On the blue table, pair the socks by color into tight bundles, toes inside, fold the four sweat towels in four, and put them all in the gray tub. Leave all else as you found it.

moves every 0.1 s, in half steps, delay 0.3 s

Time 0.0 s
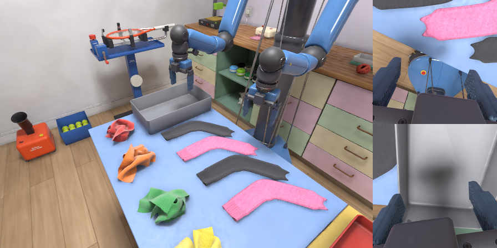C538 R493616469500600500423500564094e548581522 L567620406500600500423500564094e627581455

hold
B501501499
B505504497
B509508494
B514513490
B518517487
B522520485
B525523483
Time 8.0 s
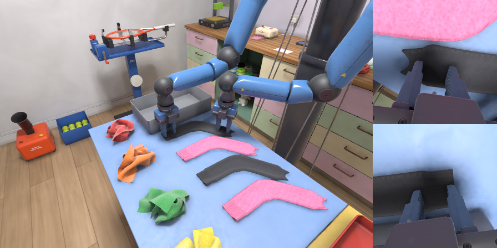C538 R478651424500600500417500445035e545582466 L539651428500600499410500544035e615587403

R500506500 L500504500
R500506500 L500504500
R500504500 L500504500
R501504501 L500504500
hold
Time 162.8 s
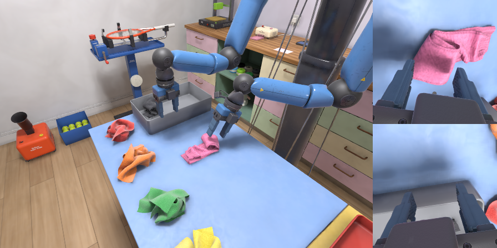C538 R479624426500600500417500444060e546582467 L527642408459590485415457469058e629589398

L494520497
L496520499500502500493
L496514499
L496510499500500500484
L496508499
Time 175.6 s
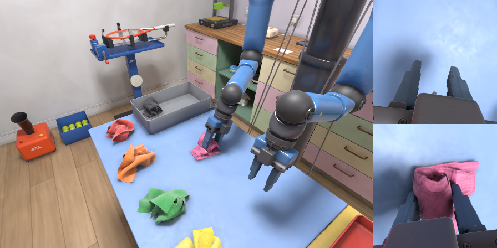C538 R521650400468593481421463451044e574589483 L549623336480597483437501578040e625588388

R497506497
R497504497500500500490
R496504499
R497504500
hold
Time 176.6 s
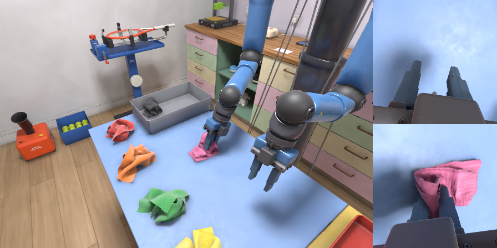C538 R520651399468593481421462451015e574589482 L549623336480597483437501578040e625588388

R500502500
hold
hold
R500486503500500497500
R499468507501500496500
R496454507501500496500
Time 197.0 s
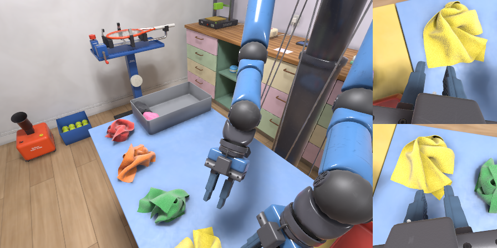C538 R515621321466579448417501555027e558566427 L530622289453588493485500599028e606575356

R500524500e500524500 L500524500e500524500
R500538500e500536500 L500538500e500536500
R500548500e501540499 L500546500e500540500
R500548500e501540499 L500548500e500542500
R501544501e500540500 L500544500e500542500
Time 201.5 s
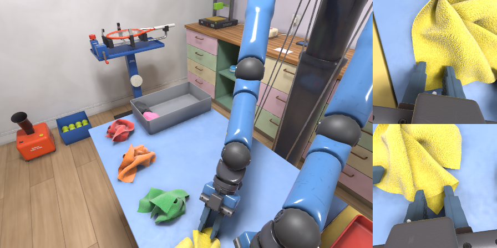C538 R512651315465579449418500557026e554576416 L522651289454588492484500599017e601594355

R499504499501500499496 L501510501501500499496
R499506496
R499506496500500500497 L501510501501500499497
R499506499
R499506501500500500495 L501510501501500499495
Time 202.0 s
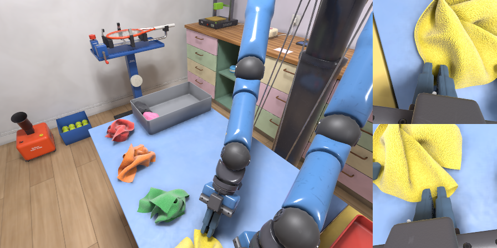C538 R511651315465579449417500556003e554574415 L522651289453588492484500599004e601594354

R499508501
R497508500 L501512501
hold
hold
hold
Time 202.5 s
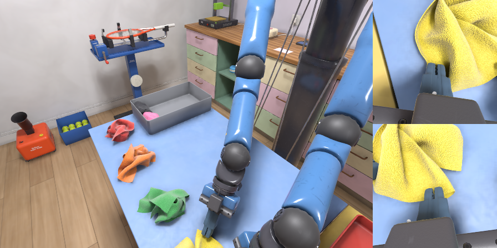C538 R511651314465578448417500556002e553573414 L522651289453588492484501599002e601594354

R499504501e500492494 L500508500
R499494501e500478494 L501498501e501488501
R500478500e499466496 L501480501e501474501
R500458500e501464501 L500460500e501462501
R501444501e504472510 L501446501e500458500
R501444504e503474511 L501444501e501460501
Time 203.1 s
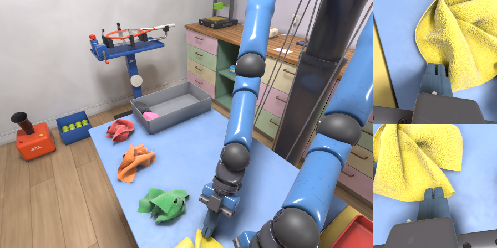C538 R511650314465579449417500556002e553569414 L522651289454588493484500599002e601591355

R500454503e501464504 L501454501e501460501
R500460500e500458500 L500460500e500460500
R500460500e501458499 L499462499e500460500
R500458500e501458499 L499460499e500458500
R501458501e500456497 L500458500e501460501
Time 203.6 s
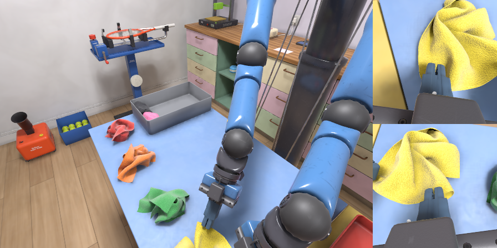C538 R511635315465579449417500556002e554560415 L522636290454588493484500599002e601579355

R501462501e500452494 L501460501e501460501
R501472501e495438485 L501472501e500460500
R500486500e496458487 L500488500
Re499490496
hold
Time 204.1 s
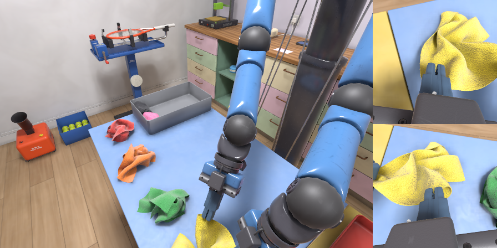C538 R511625314465579449417500556002e553546414 L522626289454588493484500599002e601567354

L500498500
hold
hold
R502490507501498504500 L507488507500498503500
R503478517502496507500 L513478512500498506500
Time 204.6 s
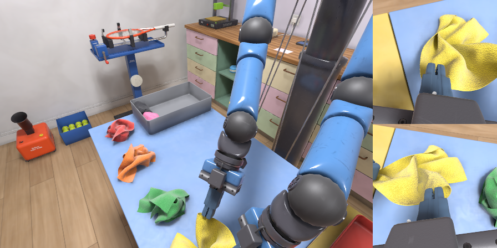C538 R511625314465579449417500556002e553545414 L522625289454589493484500599002e601566354

R508472527502492507500 L516470518499498507500
R511462535502490510500 L522458524497496509500
R511452541502488516500 L526450531497496511500
R512448545502486518500 L528448535499496513500
R511450546503484517500 L528450535499496513500
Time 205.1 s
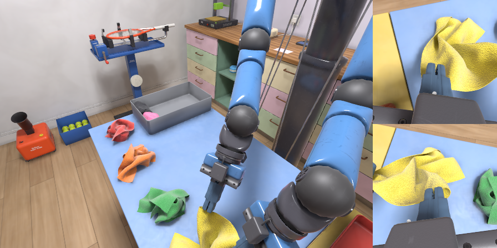C538 R512619320464577448415494552002e557559426 L526619293450586491482500598002e606572360

R505454547505484518500 L523454534497496511500
R499456547506484520500 L518456536497498511500
R497456550507484521500 L512458542499498513500
R497458552507482521500 L509458545497498514500
R495460557509482522500 L507458548496498513500
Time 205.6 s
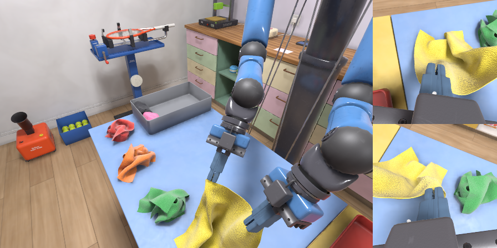C538 R515606332459573445410480539002e562572441 L532606302441580487478500598002e616578371

R494460558508482524500 L504460551496498513500
R491464555508480524500 L501464551499498513500
R491468555510480524500 L500470550499498513500
R491474553509482522500 L499476547497500511500
R490480551509484522500 L498480542497500509500
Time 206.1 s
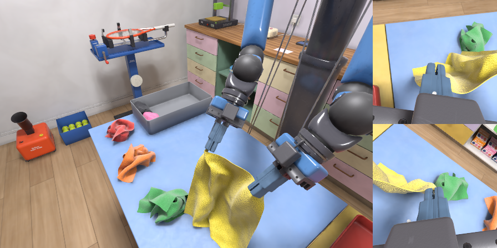C538 R513594349454567442412456519002e565578455 L534594316431571483476500597002e623582382

R487484551510484521500 L495482543499500510500
R487486551512484522500 L494484544499500510500
R488488553512484522500 L494486544497500509500
R488488553510484521500 L494488541497500509500
R487488548510486521500 L494490538499500507500
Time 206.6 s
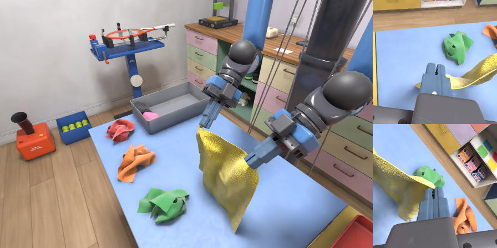C538 R510589362450563440421439502002e568582467 L533589328425564481476500597002e630584390

R487490543509488520500 L494492535499500507500
R488492536507490515500 L493492530
R493494527506492511500 L496494521499500504500
R497498514503496508500 L497498511
R499500504 L500500503
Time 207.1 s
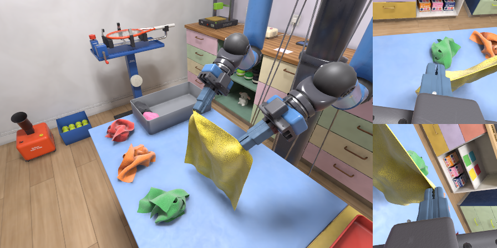C538 R506586376447558439436425484002e571584477 L531586339421558480476500597002e635584396

hold
hold
hold
hold
hold
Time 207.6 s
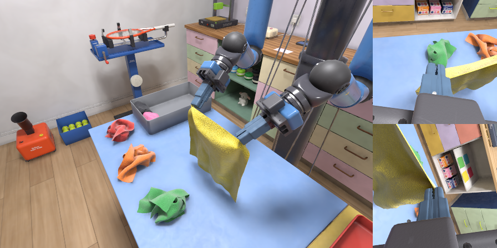C538 R506585378446557439439423482002e572584479 L531586341420557480476500597002e636584396

hold
hold
hold
hold
hold
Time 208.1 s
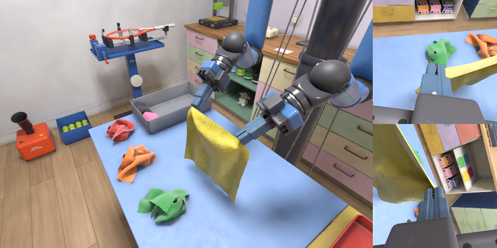C538 R506585378446557439439423482002e572584479 L531586341420557480476500597002e636584396

hold
hold
hold
hold
hold
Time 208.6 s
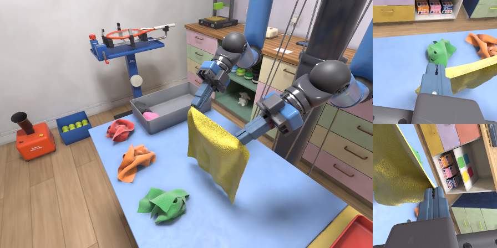C538 R506585378446557439439423482002e572584479 L531586341420557480476500597002e636584396

hold
hold
hold
hold
hold
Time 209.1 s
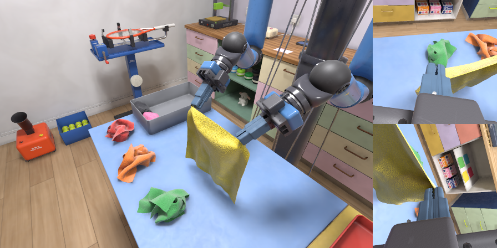C538 R506585378446557439439423482002e572584479 L531586341420557480476500597002e636584396

hold
hold
hold
hold
hold
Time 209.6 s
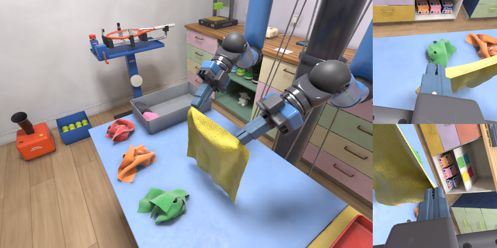C538 R506585378446557439439423482002e572584479 L531586341420557480476500597002e636584396

hold
hold
hold
hold
hold
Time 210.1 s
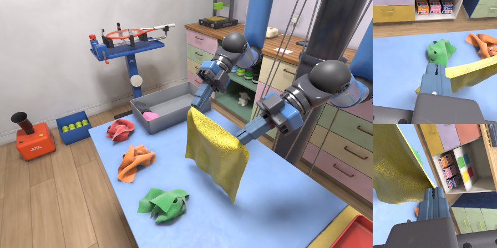C538 R506585378446557439439423482002e572584479 L531586341420557480476500597002e636584396

hold
hold
R505498515504494504500 L502496516
R508498532509488508500 L503494531501500499500
R508498544512484511500 L505492541500502497500
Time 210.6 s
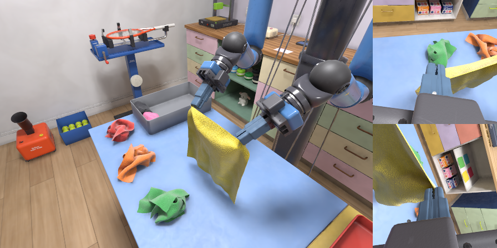C538 R506585378446557439439423481002e572584479 L531586341420557480476500597002e636584396

R509498551514482511500 L507490548500502497500
R511498555516480512500 L505490552501502496500
R512498556516478515500 L507492554
R512498556516478515500 L508492552501502499500
R514498555514480514500 L510492554501504496500
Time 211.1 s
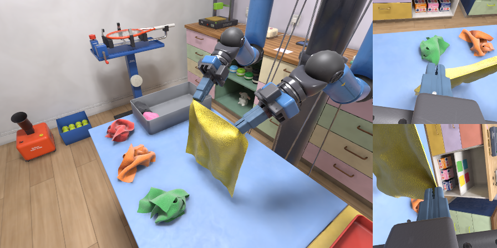C538 R509585392450559437453420462002e577584488 L532583354422559481477500597002e641584399

R517500552513482512500 L512494551
R518500548514482511500 L514496546501502499500
R519502546514484511500 L516500544501502496500
R522502546513488510500 L519502543
R525504546511490508500 L523504545501500496500
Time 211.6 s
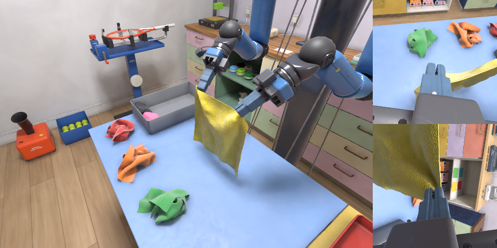C538 R513585405454562436470422446002e586583498 L535582366423561483479500598002e647583400

R526506548511490508500 L525506546501500496500
R525510543510490507500 L525508543501500496500
R523512539510490507500 L522510538501500496500
R519512529510490507500 L519510529501500496500
R513512521509492505500 L513512521501500496500
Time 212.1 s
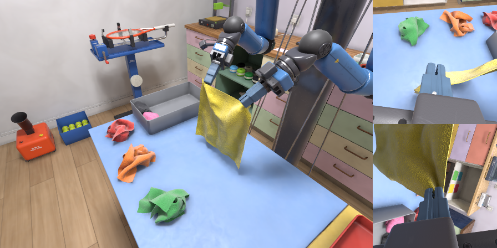C538 R519586418456565438483426435002e597579507 L541583379425565484479500598002e655582399

R506514511509492505500 L506516511501500496500
R500518503509492503500 L500518503501500496500
R497522500507494501500 L499520499
R496526499506496503500 L496524496500500497500
R496528499507494504500 L494528497500500497500
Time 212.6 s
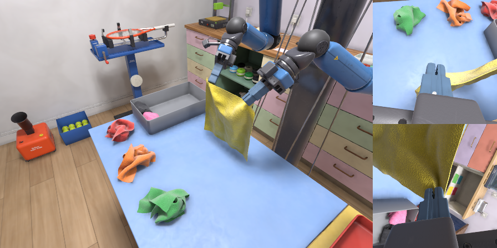C538 R522591423458568440493432427002e602577511 L544588384428568485479500598002e659581397

R494528497507494504500 L494528497500500497500
R491528495507494504500 L490528493501500496500
R487528490507492504500 L486526489501500496500
R479526488509492503500 L478526485501500496500
R473526485509492503500 L473528482501500496500
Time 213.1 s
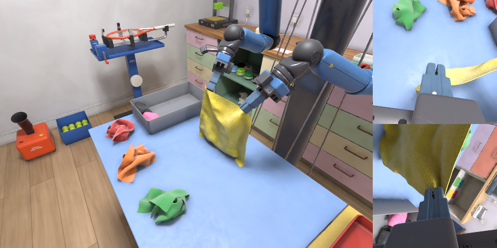C538 R520599422459571442500437423002e601577510 L542596382430570485479500598002e658581398

R470528482507492504500 L470528479501500496500
R468528478507492504500 L468528478501500496500
R468528478509492503500 L468526478500500497500
R469528481509494503500 L469526481500500497500
R470526482506496503500 L470526479501500496500
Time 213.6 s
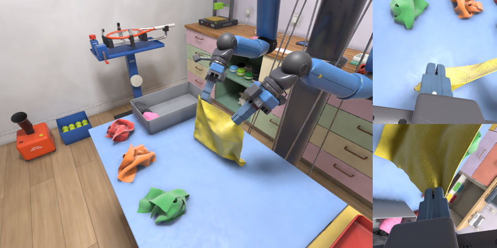C538 R512607417461573445508443418002e594580502 L534604377433573486479500598002e650583398

R473524482504496501500 L471526481501500496500
R473526482504496501500 L473526482
R471526481504496501500 L473526482500500497500
R471526481504496501500 L471526481500500497500
R471528481506496500500 L470528479500498497500
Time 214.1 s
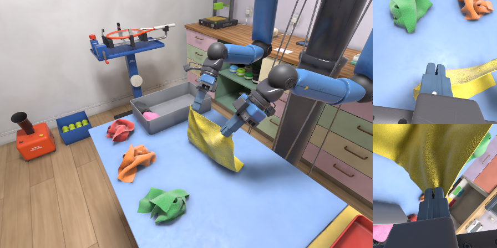C538 R504615411462576447512447416002e587583495 L526611371435575487480500598002e641584397

R471528481 L470528479501498496500
R471526481504498501500 L471526481
R473524482504496501500 L473524482500500497500
R476522485 L476522482500500497500
R477520486503498500500 L477520483
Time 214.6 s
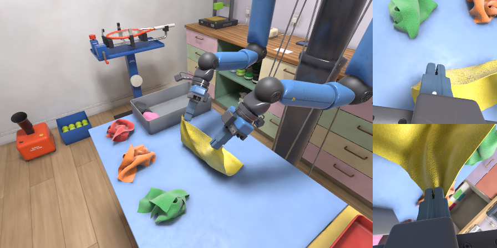C538 R497622406463578449514450414002e579584488 L518618366438577487479500598002e631584395

R479518488 L480520486500500497500
R483516489503498500500 L483516489
R487512490 L486512492
R491506495 L493506496
R499502499501500501500
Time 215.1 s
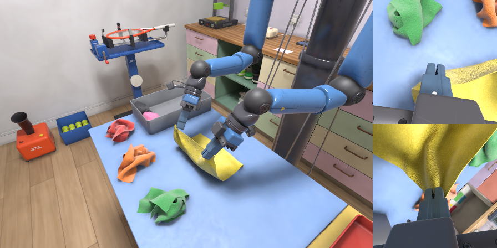C538 R490628402465579450517453414002e573584483 L511624362440579487479500598002e624583392

hold
R501498501
hold
hold
hold
